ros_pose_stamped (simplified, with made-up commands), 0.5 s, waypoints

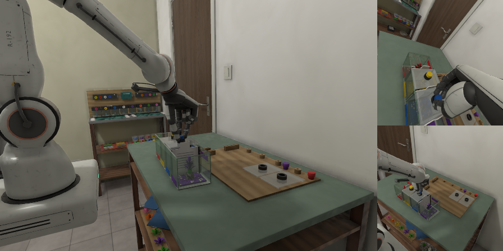R 499 151 158, 7 1 -100, 73 68 5, 11, tips 22 50 176, 34 82 178, 7 84 177, -14 61 79, -31 59 72. Base. Camera 229 -618 353, 37 91 -19, 92 -38 -4
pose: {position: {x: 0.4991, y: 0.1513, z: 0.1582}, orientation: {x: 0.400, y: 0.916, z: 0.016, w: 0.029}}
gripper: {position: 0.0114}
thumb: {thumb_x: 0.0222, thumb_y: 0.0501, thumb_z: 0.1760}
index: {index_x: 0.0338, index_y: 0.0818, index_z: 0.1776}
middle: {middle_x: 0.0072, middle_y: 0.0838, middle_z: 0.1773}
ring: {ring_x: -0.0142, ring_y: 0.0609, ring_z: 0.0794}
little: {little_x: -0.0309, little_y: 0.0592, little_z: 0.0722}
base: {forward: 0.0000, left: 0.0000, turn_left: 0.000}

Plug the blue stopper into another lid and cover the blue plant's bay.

pose: {position: {x: 0.4996, y: 0.1515, z: 0.1519}, orientation: {x: 0.401, y: 0.916, z: 0.009, w: 0.009}}
gripper: {position: 0.0006}
thumb: {thumb_x: 0.0241, thumb_y: 0.0802, thumb_z: 0.1640}
index: {index_x: 0.0309, index_y: 0.0666, index_z: 0.1718}
middle: {middle_x: 0.0074, middle_y: 0.0671, middle_z: 0.1694}
ring: {ring_x: -0.0146, ring_y: 0.0611, ring_z: 0.0792}
little: {little_x: -0.0300, little_y: 0.0586, little_z: 0.0738}
base: {forward: -0.0002, left: 0.0003, turn_left: 0.000}
